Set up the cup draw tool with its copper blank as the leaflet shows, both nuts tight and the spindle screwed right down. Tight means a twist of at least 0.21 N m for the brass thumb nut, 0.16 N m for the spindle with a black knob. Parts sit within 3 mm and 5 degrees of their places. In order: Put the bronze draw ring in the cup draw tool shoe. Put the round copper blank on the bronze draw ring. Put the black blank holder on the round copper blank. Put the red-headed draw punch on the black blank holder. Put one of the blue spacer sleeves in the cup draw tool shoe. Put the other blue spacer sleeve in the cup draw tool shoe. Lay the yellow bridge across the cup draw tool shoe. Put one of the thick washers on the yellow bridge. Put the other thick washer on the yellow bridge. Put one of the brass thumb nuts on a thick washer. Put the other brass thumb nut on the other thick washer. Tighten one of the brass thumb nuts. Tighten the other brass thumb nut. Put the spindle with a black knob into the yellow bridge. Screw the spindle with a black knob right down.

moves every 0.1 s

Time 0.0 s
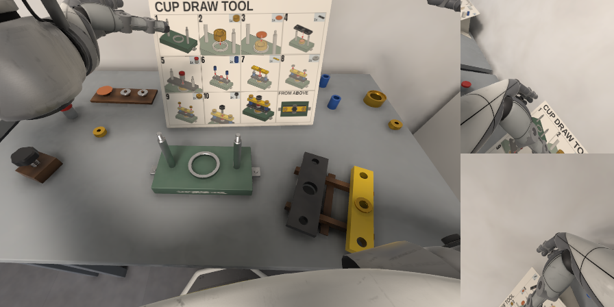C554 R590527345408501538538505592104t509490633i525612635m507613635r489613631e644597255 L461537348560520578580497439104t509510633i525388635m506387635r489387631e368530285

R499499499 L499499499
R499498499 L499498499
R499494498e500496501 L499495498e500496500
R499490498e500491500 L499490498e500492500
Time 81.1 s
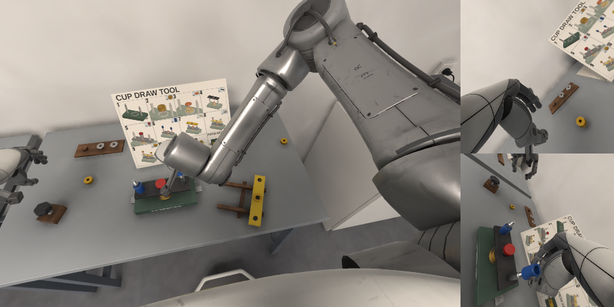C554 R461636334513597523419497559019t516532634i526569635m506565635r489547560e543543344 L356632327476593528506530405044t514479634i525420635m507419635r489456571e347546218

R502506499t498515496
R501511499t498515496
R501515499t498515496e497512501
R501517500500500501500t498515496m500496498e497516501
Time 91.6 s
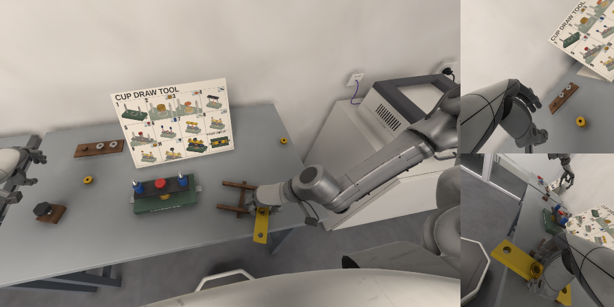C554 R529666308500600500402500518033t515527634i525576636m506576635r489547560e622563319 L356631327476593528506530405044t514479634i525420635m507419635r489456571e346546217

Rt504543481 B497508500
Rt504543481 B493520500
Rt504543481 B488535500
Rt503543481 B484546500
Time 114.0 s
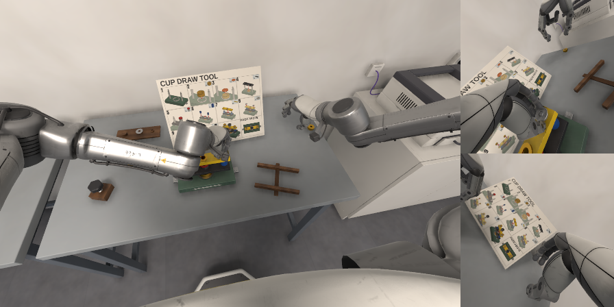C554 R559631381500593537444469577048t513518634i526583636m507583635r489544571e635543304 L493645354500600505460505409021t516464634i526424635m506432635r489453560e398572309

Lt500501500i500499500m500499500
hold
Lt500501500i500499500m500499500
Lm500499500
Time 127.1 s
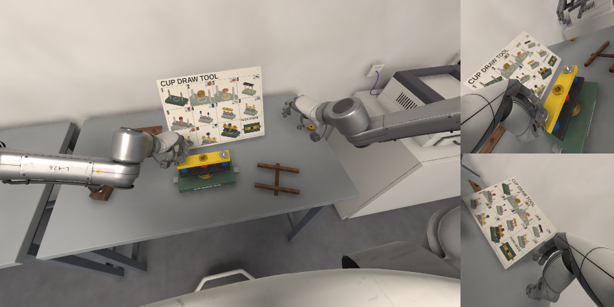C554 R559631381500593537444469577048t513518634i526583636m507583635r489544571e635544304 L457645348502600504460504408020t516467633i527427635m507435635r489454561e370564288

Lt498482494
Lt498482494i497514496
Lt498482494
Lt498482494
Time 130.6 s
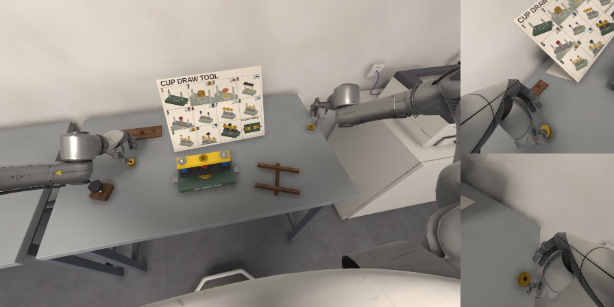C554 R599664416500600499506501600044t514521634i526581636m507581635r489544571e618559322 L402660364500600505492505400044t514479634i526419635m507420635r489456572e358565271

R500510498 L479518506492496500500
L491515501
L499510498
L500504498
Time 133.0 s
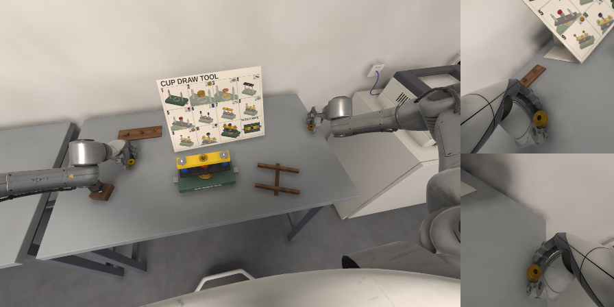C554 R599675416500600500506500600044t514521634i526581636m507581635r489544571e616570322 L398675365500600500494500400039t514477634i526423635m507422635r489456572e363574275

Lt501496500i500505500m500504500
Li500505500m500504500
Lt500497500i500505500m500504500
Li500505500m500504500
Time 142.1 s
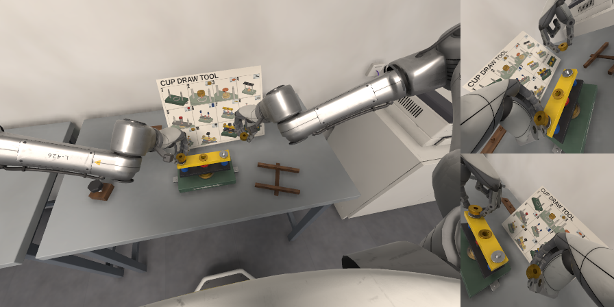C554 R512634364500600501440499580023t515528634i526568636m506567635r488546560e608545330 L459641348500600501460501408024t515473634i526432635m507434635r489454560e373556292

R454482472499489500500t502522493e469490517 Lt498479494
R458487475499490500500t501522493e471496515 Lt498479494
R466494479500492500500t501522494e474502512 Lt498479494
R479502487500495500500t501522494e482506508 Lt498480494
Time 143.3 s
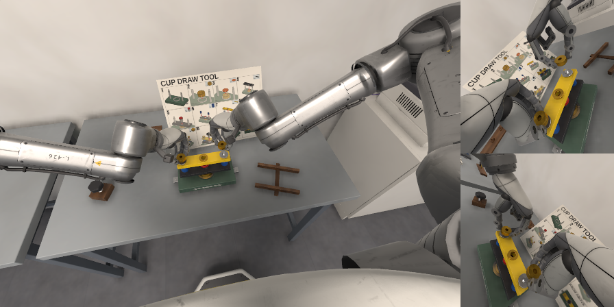C554 R495633354500600500429500571023t515528634i526568636m507567635r488546560e594545337 L459642348500600501460501408024t515472634i526432636m507434635r489454560e373556292

Rt501522493 Lt498480494
Rt501522493 Lt497480494i498512496
Rt501522493 Lt497480494
Rt501522494 Lt497480494
Rt501522494 Lt497480494
R500500499t501522494 Lt497480494
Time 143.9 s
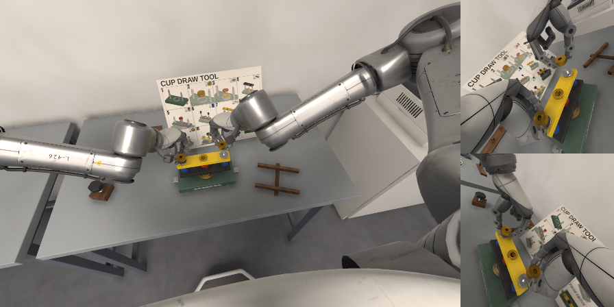C554 R495633354500600500429500571023t515528634i526568636m507567635r488546560e594545337 L459642348500600501460501408024t515472634i526432635m507434635r489454560e373556292

Rt501522493 Lt497480494
Rt501522493 Lt497480494
R500499499t501522493m500494497 Lt497480494
Rt501522494 Lt497480494
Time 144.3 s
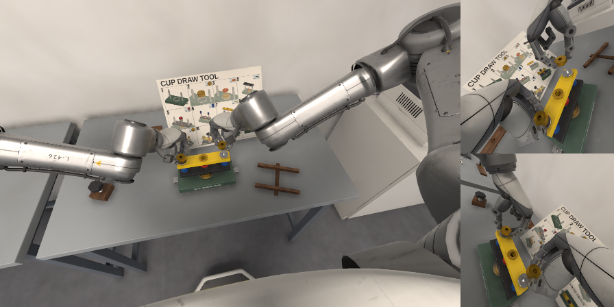C554 R495633355500600500429500571023t515528634i526568636m507567635r488546560e594545337 L459642348500600501460501408024t515472634i526432635m507434635r489454560e373556292

Rt501522494 Lt497480494
R501499499t501522494 Lt497480494
R502500500499500502500t501522494 Lt497480494
R503504500498500502500t500522494 Lt497480494
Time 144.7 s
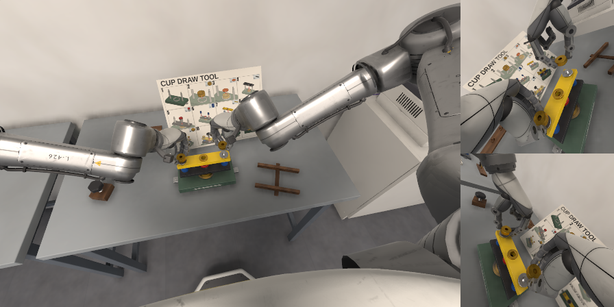C554 R496633355499600499429500571023t515528634i526568636m507567635r488546560e595546337 L459642348500600501460501408024t515472634i526432635m507434635r489454560e373556292

R503510500498500502500t500522494 Lt497480495
R501514499t500522494 Lt497480495
R500516499t500522493 Lt497480495
R500513499t500522493m500494498 Lt497480494
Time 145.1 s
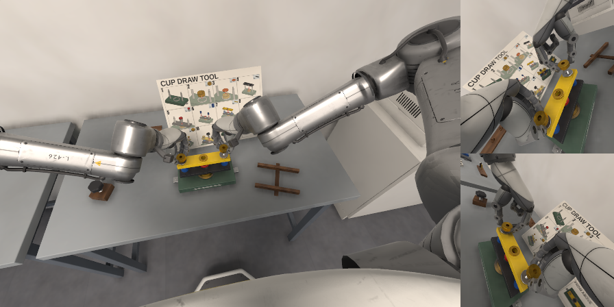C554 R496639355497600497429500571023t515528634i526568636m507567635r488546560e596551336 L459642348500600501460501408024t515473634i526432635m507434635r489454560e373556292

R500510498t500522493 Lt497480494
R500506499t500522494i497485495 Lt497480494
Rt500521494 Lt496480494
R500500499t500521494 Lt496480494
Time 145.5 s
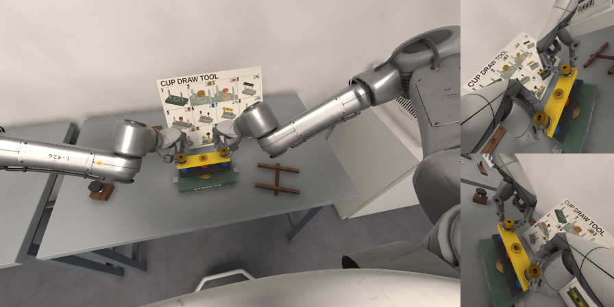C554 R496642355497600498429500571023t515528634i526568636m507567635r488546560e596554336 L459642348500600501460501408024t515472634i526432635m507434635r489454560e373556292

Rt500522494i498485495 Lt496480494
Rt500522494 Lt496480494
Rt500522494 Lt496480494
Rt500522494 Lt496480495
Rt500522494 Lt496480495
Rt500522494 Lt496480494
Rt500522494 Lt496480494
Rt500522494 Lt496480494
Rt500511497i498492498m500497499 Lt498490498i499506498m500504499
Rt500500499i500499500m500499500 Lt500501500i500501500m500501500
Rt500499500i500501500m500501500 Li500499500m500499500
hold
Rt500500501i500501500m500501500 Lt500501500i500499500m500499500
Rt500499500i500501500m500502500 Lm500499500
Rt499496500i500505500m500506500r500500501 Lt499505500i499495500m500495500
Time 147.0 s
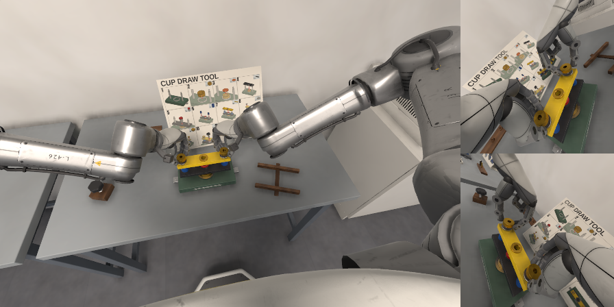C554 R496642355497600498429500571028t514526635i527571636m507569635r488546560e597554336 L459642348500600501460501408028t514475634i526429636m507432635r489454560e373556292

Rt499496499i499508499m500508500r500498505 Lt499504500i499492500m500492500r500502505
Rt500498500i499506499m500506500r501499506 Lt500501500i499494500m500493500r500501506
Rt500501500i499502500r501499506 Lt500498500i500498500r500501506
Rt500502500r500499506 L500499498t500497500r500501506
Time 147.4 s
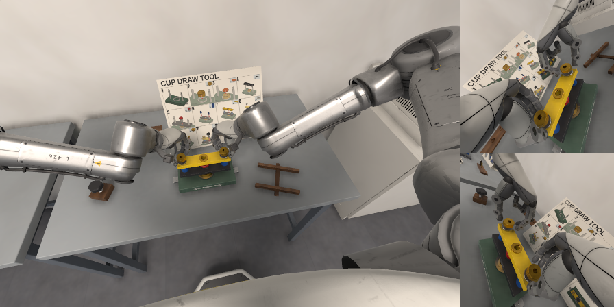C554 R496642355497600498429500571038t514523634i526578635m507577635r489545566e597554336 L459642348500600501460501408038t514477634i525422636m507424635r489455566e373556292

R500499498501500499500i500499500 L500499496i500501500
R500499497502500498500t500501500r500499503 L500499496r500501503
R500499497502500498500
R500499498502500498500
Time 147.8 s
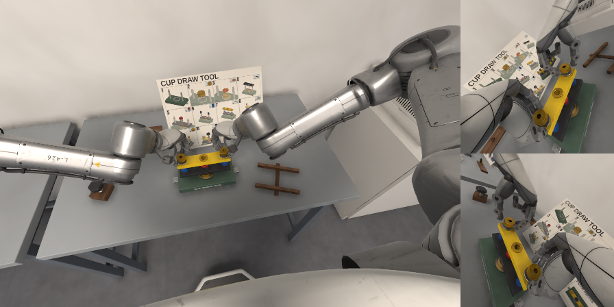C554 R496642354499600499429500571036t514524634i526576636m507577635r489543571e596554337 L459642347500600501460501408036t514475634i525423636m507424635r489457571e373556292

L500499499
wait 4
L501499499
hold
hold
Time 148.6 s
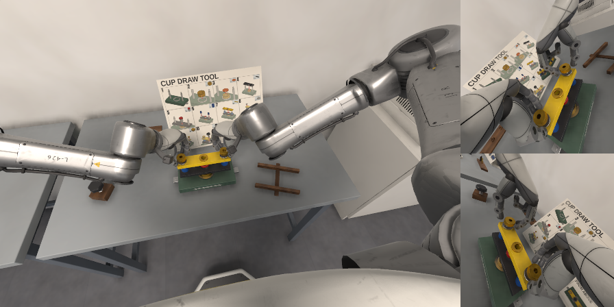C554 R496642354500600500429500571036t514525634i526576635m507577635r489543571e595554337 L459642347500600501460501408036t514475634i525423636m507424635r489457571e373556292

hold
L501499498e500507499
Le496520493
Le494535487
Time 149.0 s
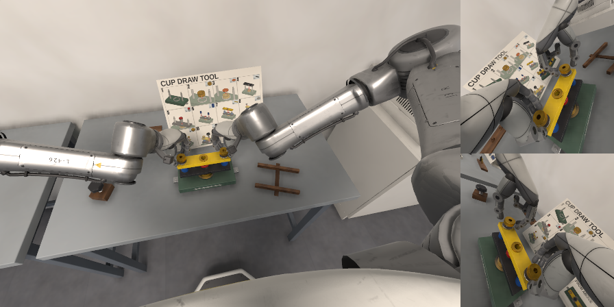C554 R496642354500600500429500571036t514525634i526576635m507577635r489543571e595554337 L459642347500600500460501408036t514475634i525423636m507424635r489457571e372560290

R500499498 Le495540485
L500500499500500500500e497542484
Le500543484
Le503545483
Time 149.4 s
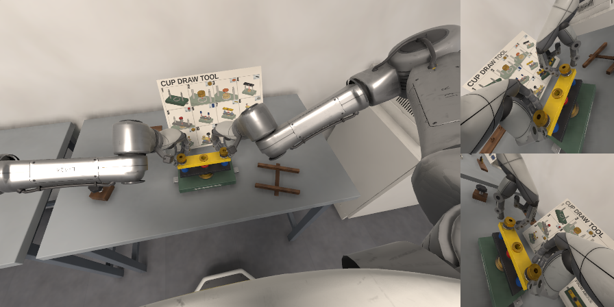C554 R496642354500600501429500571036t514525634i526576635m507577635r489543571e595554337 L459642347500600500460500408036t514475634i525423636m507424635r489457571e370577284

Le506545483
Le507537486
L500500498e505521492
Le503508498
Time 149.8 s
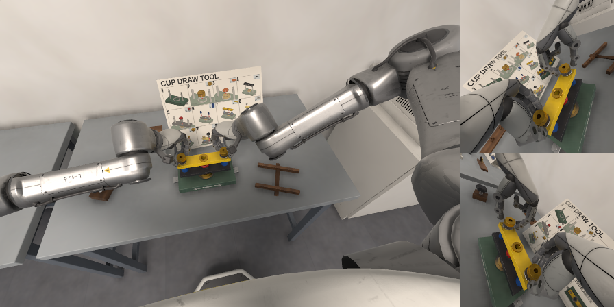C554 R496642354500600500429500571036t514525634i526576635m507577635r489543571e595554337 L459642347500600500460500408036t514475634i525423636m507424635r489457571e372591278

L500499499
hold
hold
Re501507499
R500499499e510523494
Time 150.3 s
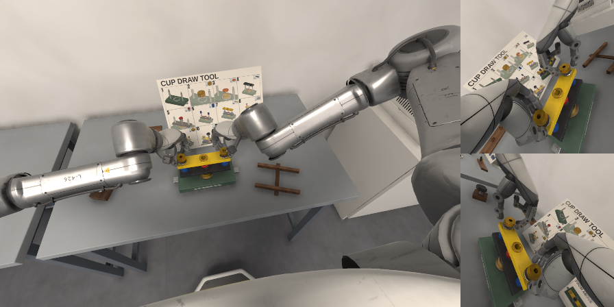C554 R496642354500600500429500571036t514525634i526576635m507577635r489543571e596555337 L459642347500600500460500408036t514475634i525423636m507424635r489457571e372591278

Re514536490
Re513541488
Re511541487
Re508544485
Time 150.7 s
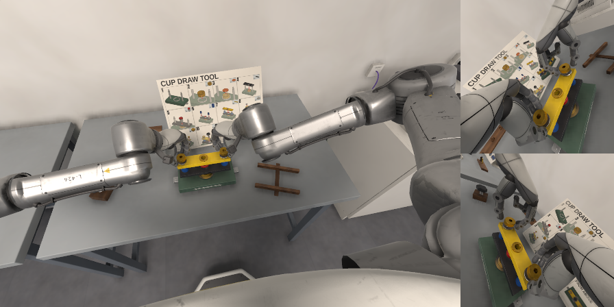C554 R496642354500600500429500571036t514525634i526576635m507577635r489543571e601570332 L459642347500600500460500408036t514475634i525423636m507424635r489457571e372591278

Re505544484
Re503545482
Re500545481
Re498530487
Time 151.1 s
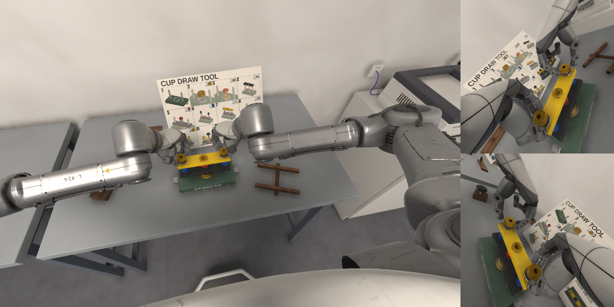C554 R496642354500600500429500571036t514525634i526576635m507577635r489543571e603588324 L459642347500600500460501408036t514475634i525423636m507424635r489457571e372591278

hold
hold
R500500499500500500500
R500499498500497500500 L500499500499500500500
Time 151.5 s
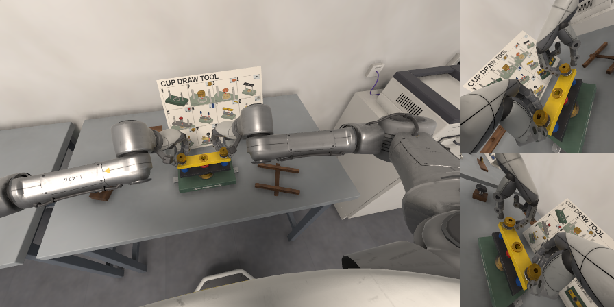C554 R496642354500600500429500571036t514525634i526576635m507577635r489543571e603591323 L459642347500600500460500408036t514475634i525423636m507424635r489457571e372591278

R500499498500479500500
R500499499500460500500
R501499500499452500500
R501498500499451501500
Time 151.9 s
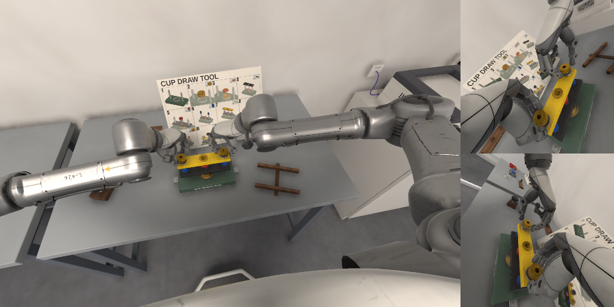C554 R496643354501600500405501531036t514525634i526576635m507577635r489543571e605578328 L459642347500600499460500408036t514475634i525423636m507424635r489457571e372591278

R501498500499453501500
R500497501499454500500e474467520 L500499498
R499497500499453500500
R499497497499450500500
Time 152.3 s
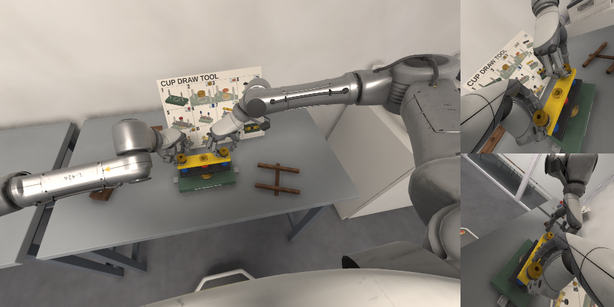C554 R497643355501600501407501464036t514525634i526576635m507577635r489543571e596564336 L459642347500600499460500408036t514475634i525423636m507424635r489457571e372591278

R499497497499448500500
R499497498498448500500e450507515
R499498498499448499500
R499498498500448499500
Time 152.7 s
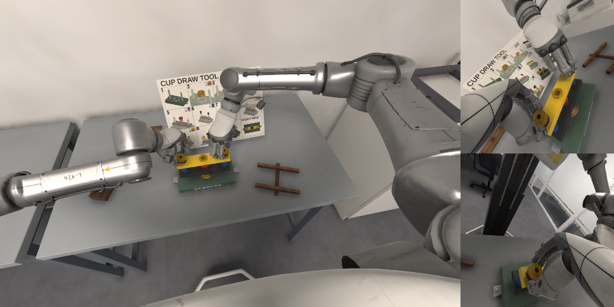C554 R496642354499600501455500410036t514525634i526576635m507577635r489543571e579567341 L459642347500600499460500408036t514475634i525423636m507424635r489457571e372591278

R499499498500448498500e446502508 L500499499500486500500
R500499498500448498500 L501499499500465501500
R501499498500447498500e452496504 L501500499500450501500
R501499499500448499500e458489503 L502500498500445501500
